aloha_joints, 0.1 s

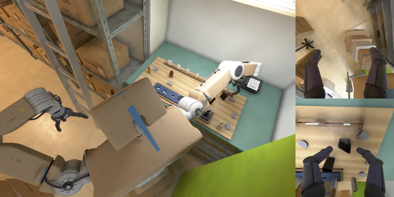R joints 143 69 93 50 55 45 -67, 75 -786 110, 0 0 -100, -92 -40 0, 63, tips 0 -40 146, 0 40 147. L joints 132 39 -105 122 -84 34 -100, 318 258 255, 0 0 -100, 0 -100 0, 126, tips 0 75 146, 0 -74 147. Torso joints 541. Base. Camera -139 47 979, 45 -27 -85, -51 -86 0
[2.312, 0.681, -1.827, 2.125, -1.463, 0.587, -1.738, 1.00, 0.000, 0.075, 0.146, 0.000, -0.074, 0.147, 2.500, 1.203, 1.623, 0.870, 0.955, 0.791, -1.167, 0.50, 0.000, -0.040, 0.146, 0.000, 0.040, 0.147, 0.541, 0.000, 0.000, 0.000]

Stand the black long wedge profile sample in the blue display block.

[2.312, 0.680, -1.827, 2.125, -1.462, 0.588, -1.736, 1.00, 0.000, 0.075, 0.146, 0.000, -0.074, 0.147, 2.455, 1.226, 1.676, 0.854, 0.932, 0.781, -1.175, 0.51, 0.000, -0.041, 0.146, 0.000, 0.041, 0.147, 0.541, 0.000, 0.000, 0.000]
